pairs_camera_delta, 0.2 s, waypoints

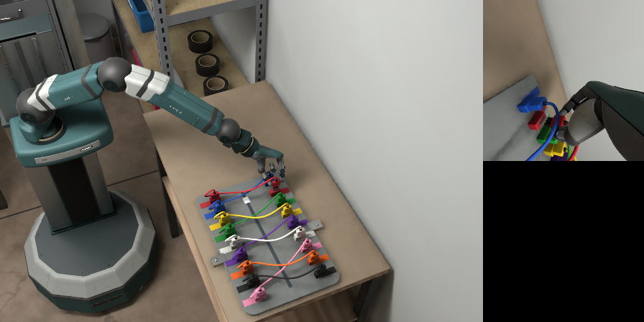R 107 61 1729, 24 92 32, 91 -32 25, 11, tips 15 29 124, 16 65 125, 6 45 62. Base. Camera 1434, 0 -65 -76

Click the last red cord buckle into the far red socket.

position x=+0 y=+0 z=+1 rotation rx=+0.1 ry=+0.0 rz=+0.0 grip=-11 thumb thumb_x=+1 thumb_y=+15 thumb_z=-4 index index_x=+2 index_y=-15 index_z=-4 middle middle_x=+0 middle_y=+0 middle_z=+0 | base forward=+0 left=+0 turn_left=+0.0
